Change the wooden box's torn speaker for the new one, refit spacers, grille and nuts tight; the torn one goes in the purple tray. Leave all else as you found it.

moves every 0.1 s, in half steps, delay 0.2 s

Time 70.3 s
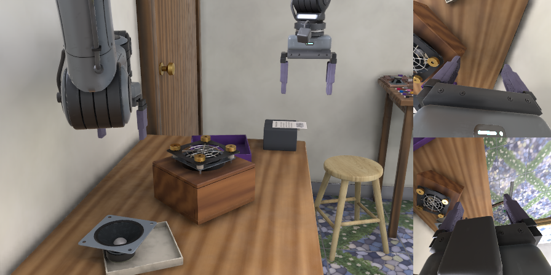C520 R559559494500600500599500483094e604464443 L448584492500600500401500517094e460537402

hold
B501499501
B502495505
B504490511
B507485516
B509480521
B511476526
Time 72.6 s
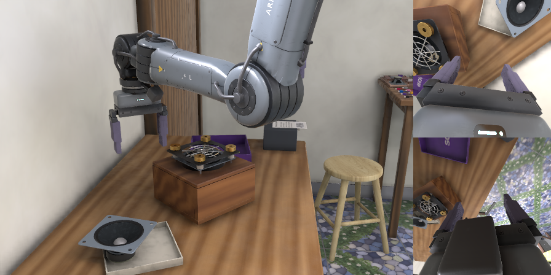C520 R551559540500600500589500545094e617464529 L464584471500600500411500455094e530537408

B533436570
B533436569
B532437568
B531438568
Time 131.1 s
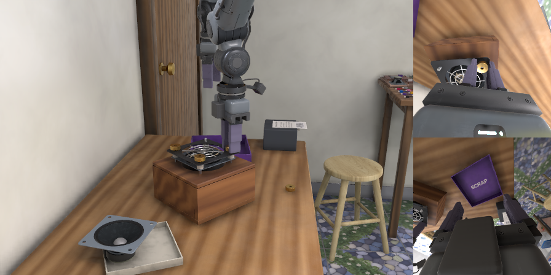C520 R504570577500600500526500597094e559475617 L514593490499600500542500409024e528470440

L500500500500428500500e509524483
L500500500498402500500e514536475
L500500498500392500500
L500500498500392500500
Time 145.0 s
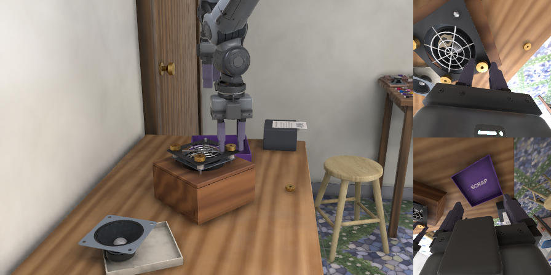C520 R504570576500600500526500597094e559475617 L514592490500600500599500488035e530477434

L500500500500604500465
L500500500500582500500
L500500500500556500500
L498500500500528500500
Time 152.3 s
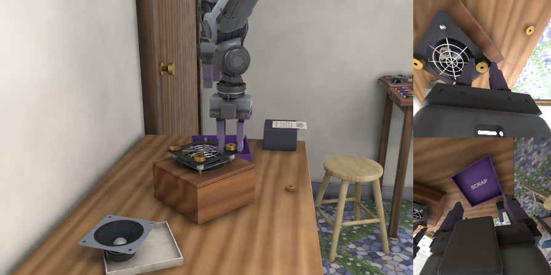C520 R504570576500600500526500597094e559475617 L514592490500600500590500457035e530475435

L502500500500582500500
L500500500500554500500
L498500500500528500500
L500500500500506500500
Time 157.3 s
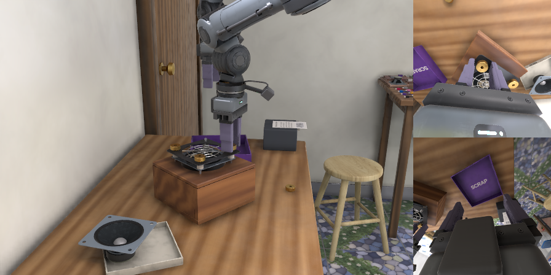C520 R504570576500600500526500597094e559475617 L514592490500600500441500419035e540496427

L500500500500506500500
L500500500500480500500e498496502
L500500500500456500500
L500500500500428500500
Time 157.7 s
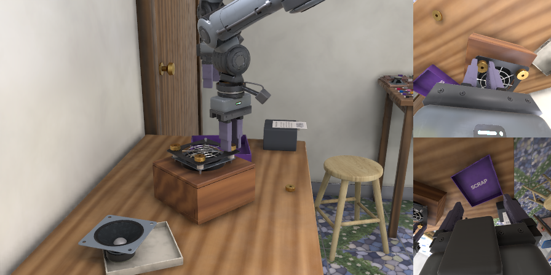C520 R504570576500600500526500597094e559475617 L514592490500600500428500430023e540495427

L500500500500404500500
L500498500500394500500
L500496500500396500500e504508498
L500496500500418500500
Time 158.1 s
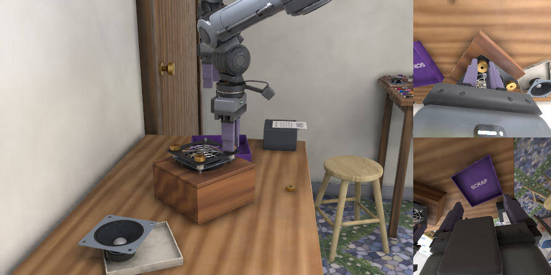C520 R504570577500600500526500597094e559475617 L514592490500600500481500402023e541498427

L500496500500446500500
L500498500500474500500
hold
hold
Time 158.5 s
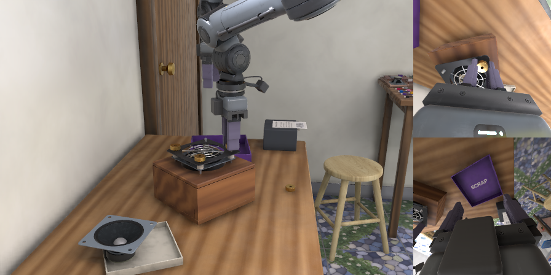C520 R504570576500600500526500597094e559475617 L514591490500600500534500406023e542499427

L500488500500504500500
L504478500500508500500
L524476500500518500500
L548480498500532498500e501476482
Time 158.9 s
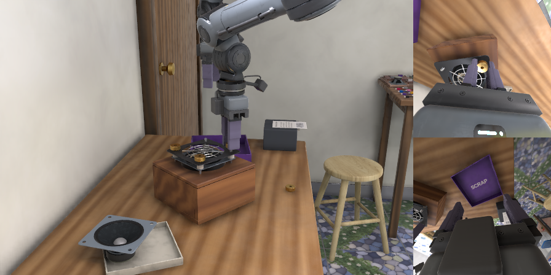C520 R504570577500600500526500597094e559475617 L514589490499600500533500406023e542498426

L562488497500560498500e501474482
L564496499500586500500e505486484
L566502499500598500500e507494487
L564502499500602500500e507498490
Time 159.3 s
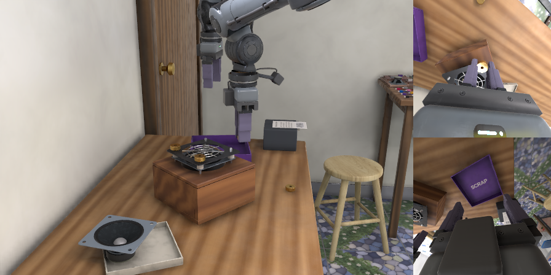C520 R504570576500600500526500597094e559475617 L525586490500600500498500400023e542494422

L562506499500602500500e507502492
L560514499500600500500e506504494
L558524498500600498500e506510498
L552532498500602498500e504512502
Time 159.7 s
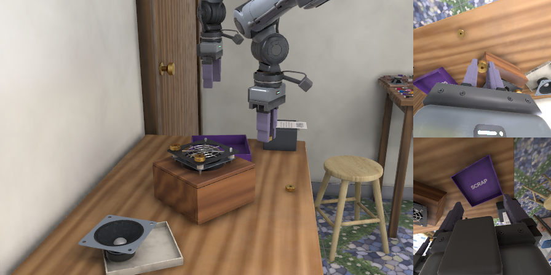C520 R504570576500600500526500597094e559475617 L539587490500600500428500431023e544494421

L542542499500602500500
L532552500500602500500
L520558500502602500500
L510560499502602500500
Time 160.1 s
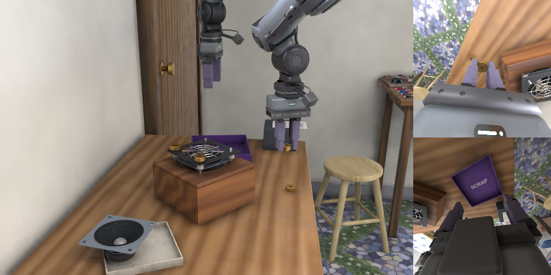C520 R504570576500600500526500597094e559475617 L550595489500600500400500502023e545498422

L506562498500602500500
L502562502502600502500
L500564502502596500500
L500566498500586500500
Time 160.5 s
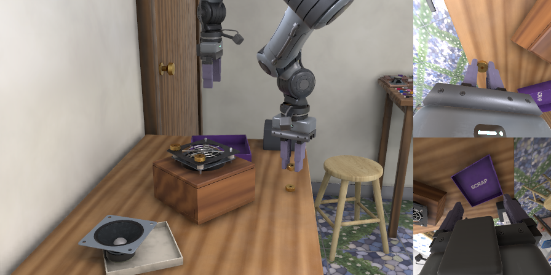C520 R504570576500600500526500597094e559475617 L552609489501600500430501572023e545503425

L500558500500556500500
L500546500500528502500
L498532500
L500520498502502500512
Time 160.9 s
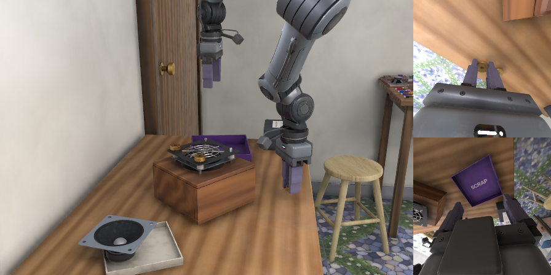C520 R504570577500600500526500597094e559475617 L552623489500600499476501597023e544507430

L500510498
L500504500500500500500
hold
hold
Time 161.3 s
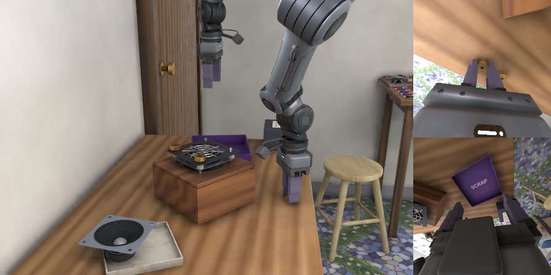C520 R504570576500600500526500597094e559475617 L552627489500600500478500598035e545509431

hold
hold
hold
L500486500e494490500
L500468500500502500500
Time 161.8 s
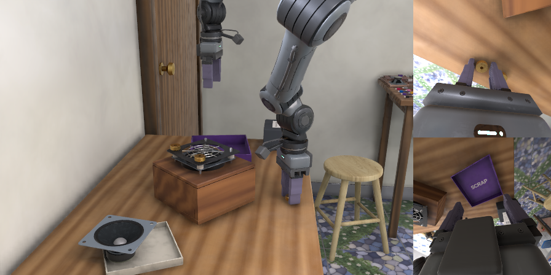C520 R504570576500600500526500597094e559475617 L552627489500600500478500598035e545509431

L498442500500512500500
L500420498500526500500
L498408500500550500500
L496402500500574500500
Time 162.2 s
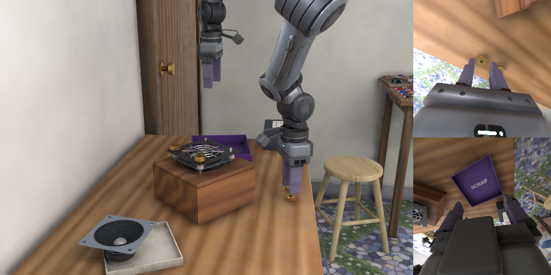C520 R504570577500600500526500597094e559475617 L552615489500600500488500599035e543502427

L484402501500588500500e476434494
L466410501498592500500
L442428504498594500500
L421448506500594498500
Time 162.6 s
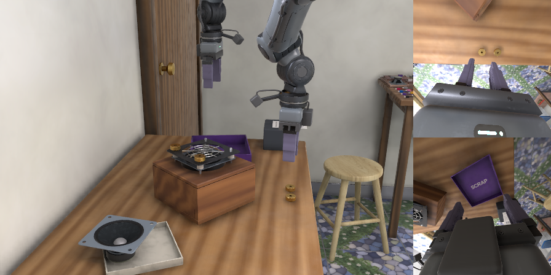C520 R504570576500600500526500597094e559475617 L548594489499600500549500587035e538488425

L407470505500592498500
L401488506500592500500
L399498506500594500500e478474528
L397500506500594500500e475474536
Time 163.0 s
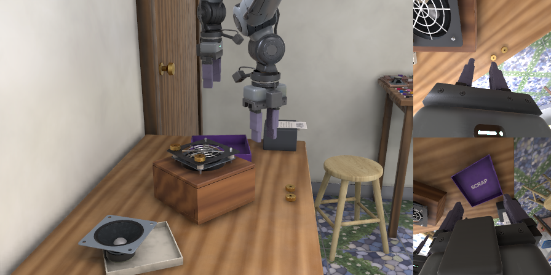C520 R504570576500600500526500597094e559475617 L528586491500600500594500533035e535480427

L397500506500594502500e475476542
L399500506500594502500
L399500506500592500500
L401500506500586500500
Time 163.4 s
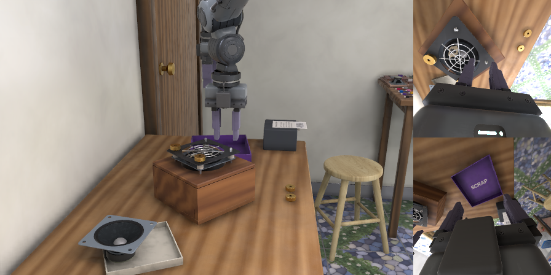C520 R504570576500600500526500597094e559475617 L506586492500600500593500462035e529474436

L403498505500562502500
L413500505500532500500
L438506503500510500500
L464510501500498502500
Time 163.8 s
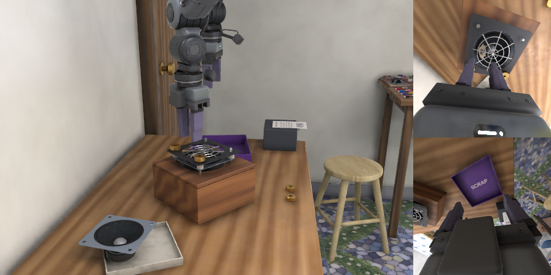C520 R504570576500600500526500597094e559475617 L484586493501600500566500425035e525473449

L486508499
L496502500500498500500
hold
hold
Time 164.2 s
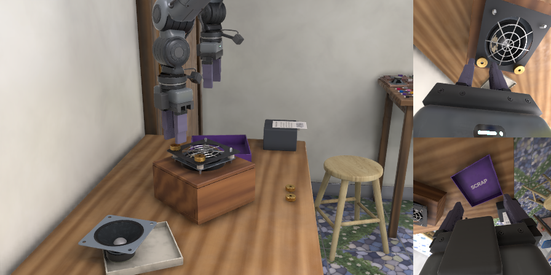C520 R504570576500600500526500597094e559475617 L479587493500600500567500425035e524475453

L500512500
L500522500
L502524500
L500522500500500500465
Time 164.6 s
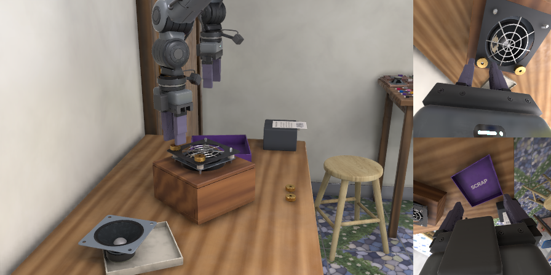C520 R504570576500600500526500597094e559475617 L479590493500600500567500425035e524476453

L500514500
L500506500
hold
L500500500500494500500
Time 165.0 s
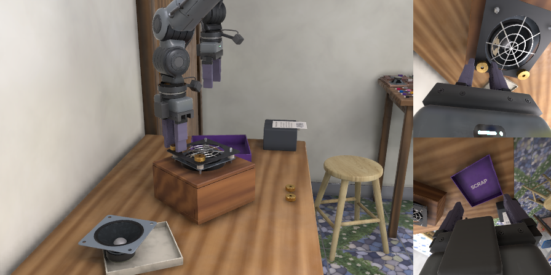C520 R504570577500600500526500597094e559475617 L480593493500600500567500425030e524478455

L500500500500472500500
L500500500500448502500
L500500500500420500500
L500500500500400500500
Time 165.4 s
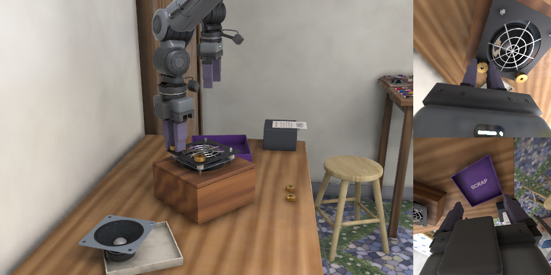C520 R504570576500600500526500597094e559475617 L480593493500600500581500441024e525480454

L500500500500394500500
L500500500500390500500
L500500500500390500500
L500500500500392500500
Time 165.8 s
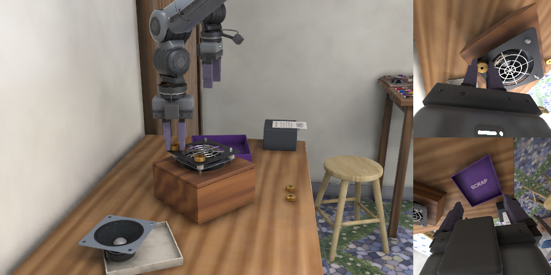C520 R504570577500600500526500597094e559475617 L480593493500600500599500516023e526485451

L500500500500392500500
L500500500500392500500
L500500500500392500500
L500500500500392500500
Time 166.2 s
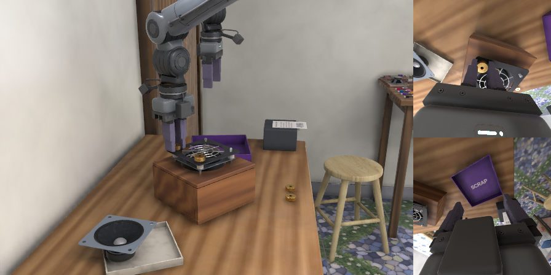C520 R504570577500600500526500597094e559475617 L480593493500600500554500584023e528490450

L500500500500392500500
L500500500500392500500
L500500500500392500500
L500500500500392500500
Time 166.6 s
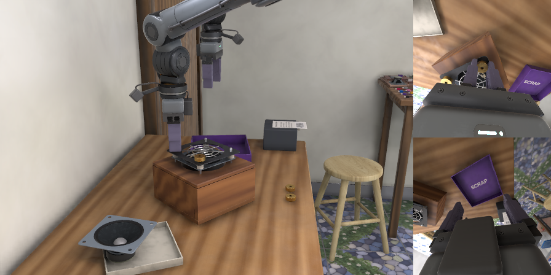C520 R504570577500600500526500597094e559475617 L480593493500600500474500597023e530495449

L500500502500392500500
L500500502500392500500e504512504
L500500502500392500500
L500500502500392500500
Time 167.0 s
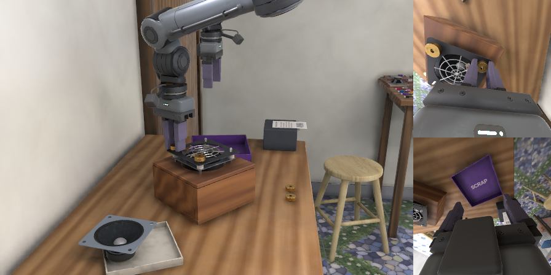C520 R504570576500600500526500597094e559475617 L480593493500600500411500546023e532499449

L500500502500392500500
L500500502500392500500
L500500502500392500500
L500500502500392500500
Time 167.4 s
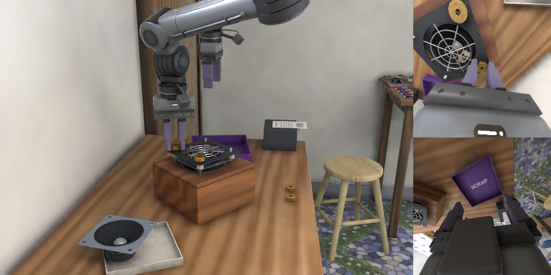C520 R504570576500600500526500597094e559475617 L480593493500600500406500465023e533503449

L500500502500392500500e500502502
L500500502500392500500
L498500502500392500500e500498500
L498500502500392500500
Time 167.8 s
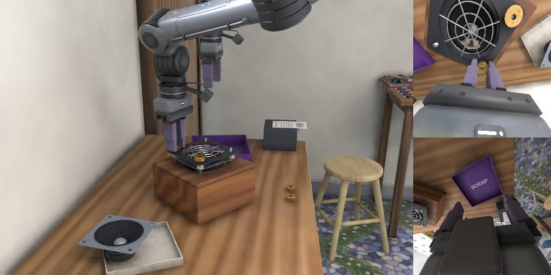C520 R504570576500600500526500597094e559475617 L480593493500600500463500407023e534505450

L498500502500392500500
L498500502500394500512
L498500500500412500500
L498500500500436500500
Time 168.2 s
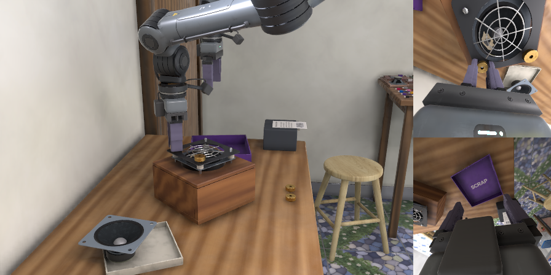C520 R504570576500600500526500597094e559475617 L480593493500600500543500410023e535507451

L498500500500464500500
hold
L502502500
L502502500500500500500
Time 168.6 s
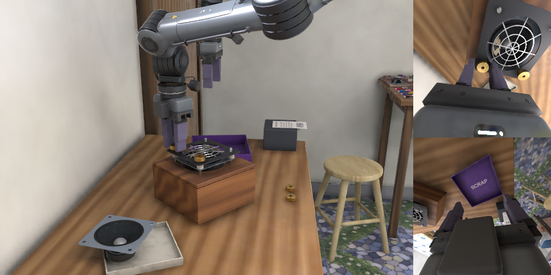C520 R504570577500600500526500597094e559475617 L479593493500600500569500427035e536508451

hold
hold
L500500500500534500500
L500500500500568500500
L498498500500588500500e490480493
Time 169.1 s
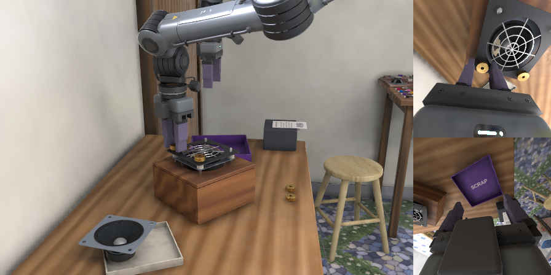C520 R504570576500600500526500597094e559475617 L480593493500600500566500425035e536508451

L498498500500602500500e487468491
L500500500500608500500
L500500500500608500500
L502500500500608500500e490478495
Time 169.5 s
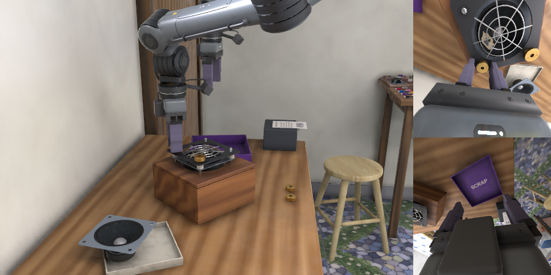C520 R504570576500600500526500597094e559475617 L479593493500600500501500400035e533503450

L500498500500608500500
L500500498500608500500
L500500500500608500500
L500500500500608500500
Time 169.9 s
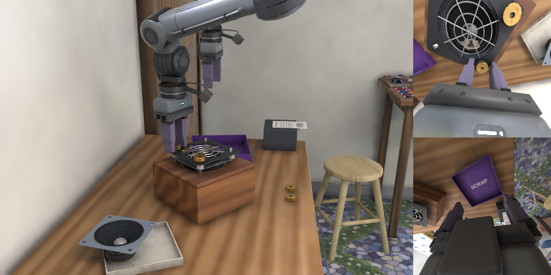C520 R504570576500600500526500597094e559475617 L479593493500600500426500432035e531498449

L500500500500608500500
L500500498500606500500
L500500500500608500500e490474503
L500498500500608500500
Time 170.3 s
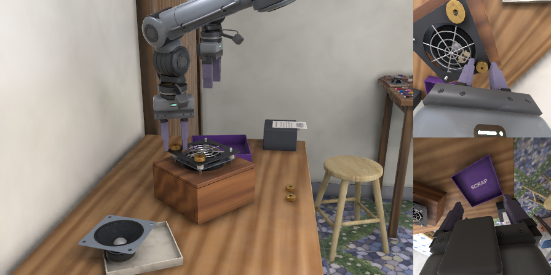C520 R504570576500600500526500597094e559475617 L480593493500600500400500509035e530495449

L498498500500608500500
L500500498500608500500
L500500500500608500500
L500500502500608500500
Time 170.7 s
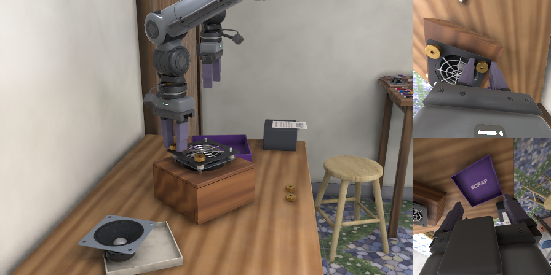C520 R504570577500600500526500597094e559475617 L479593493500600500440500580035e528490450

L500500502500608500500
L500500500500608500500
L500500498500608500500
L500500500500608500500
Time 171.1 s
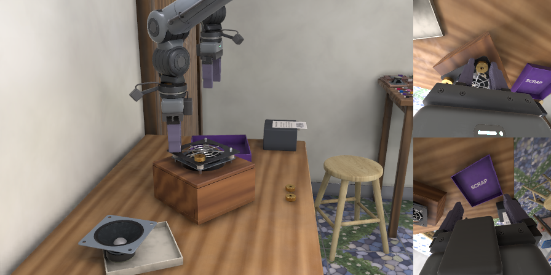C520 R504570577500600500526500597094e559475617 L479593493500600500519500598035e526485451

L500498500502608500500
L500498500500608500500
L500500498500608500500
L500500502500608500500
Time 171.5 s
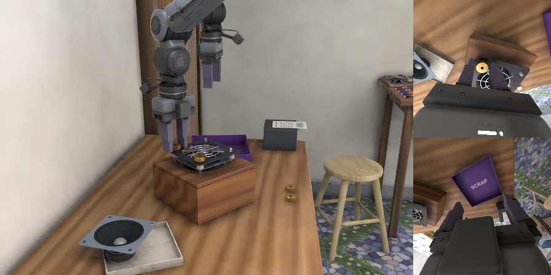C520 R504570577500600500526500597094e559475617 L480593493500600500585500552035e525480453

L500500500500606500500
L500500500500606500500
L500500500500606500465
L500500500500594500500
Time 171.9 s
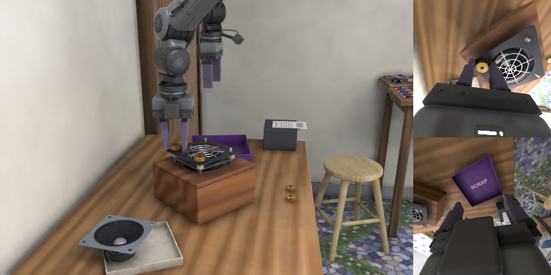C520 R504570577500600500526500597094e559475617 L479593493500600500596500472035e523475456

L500500500500578500500
L500500500500544500500
L500498500500508500500
L502500500500470500500
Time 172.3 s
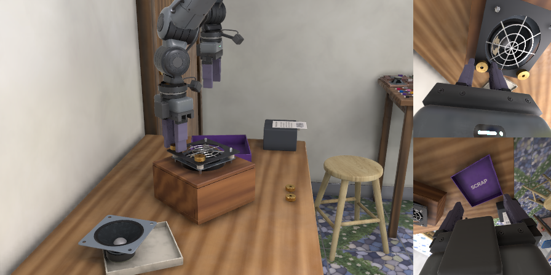C520 R504570576500600500526500597094e559475617 L479593493500600500559500419028e523471459

L500500500500436500500
L500500500500412498500
L500500500500398500500
L500500500500392500500
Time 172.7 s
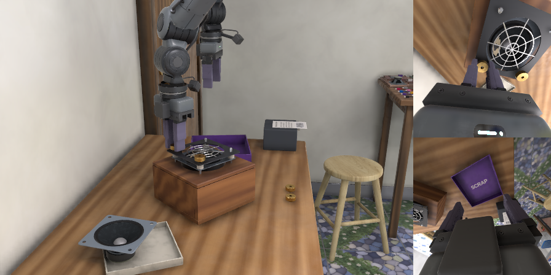C520 R504570576500600500526500597094e559475617 L479593493500600500581500442023e523474457

L500500500500392500500
L500500500500392500500
L500500500500392500500
L500500500500392500500
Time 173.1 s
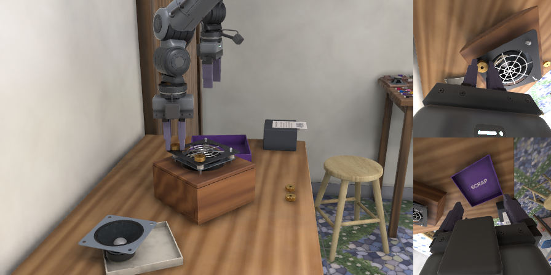C520 R504570576500600500526500597094e559475617 L480593493500600500598500520023e525480453

L500500500500392500500
L498500500500392500500
L498500500500392500500
L498500500500392500500
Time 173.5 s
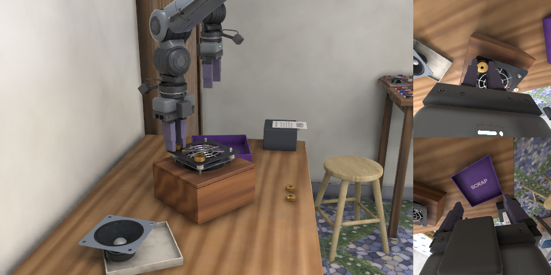C520 R504570577500600500526500597094e559475617 L480593493500600500551500586023e527486451

L498500500500392500500
L498500500500390500500
L498500498500392500500
L498500498500392500500
